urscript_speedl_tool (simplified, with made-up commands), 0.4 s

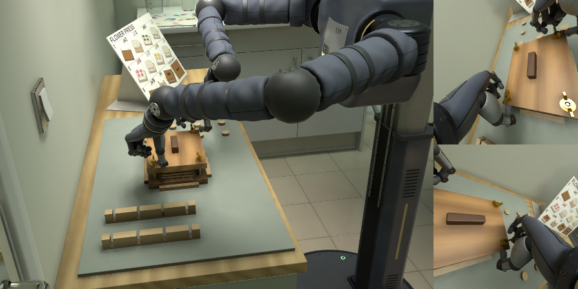R -84 560 1179, 0 100 1, -88 0 48, 27, tips 15 18 107, 16 76 107, 6 44 74, -10 40 65, -21 39 59. L -177 558 996, 0 100 0, 67 0 -74, 27, tips 17 -18 107, 16 -77 108, 7 -43 74, -9 -40 63, -21 -39 58. Base. Camera 635, -1 46 89, 100 3 0

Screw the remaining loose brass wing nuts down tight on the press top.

right: speedl(in_tool([-0.094, 0.053, -0.093, 0.00, 0.01, -1.01]), a=5)
right: rq_move(180)
right: set_thumb([0.000, 0.001, -0.003])
right: set_index([0.000, 0.000, 0.000])
right: set_middle([0.000, 0.000, 0.000])
right: set_ring([0.000, 0.000, 0.000])
right: set_little([0.000, 0.000, 0.000])
left: speedl(in_tool([0.016, 0.109, -0.080, -0.01, 0.00, -0.86]), a=5)
left: rq_move(178)
left: set_thumb([-0.001, -0.001, -0.002])
left: set_index([0.000, 0.000, 0.000])
left: set_middle([0.000, 0.000, 0.000])
left: set_ring([0.000, 0.000, 0.002])
left: set_little([-0.001, -0.001, 0.003])
set_base([0.000, 0.000, 0.000])
